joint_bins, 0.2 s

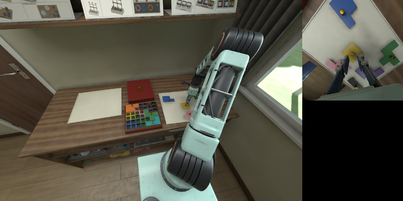R joints 38 45 8 97 -9 38 -83, 475 -279 76, 1 -1 -100, 85 -52 1, 29. Torso joints 382. Base. Camera -4 121 734, 63 -12 -77, -18 -98 0

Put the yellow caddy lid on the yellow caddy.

127 133 127 127 128 123 130 54 128 128 128 128
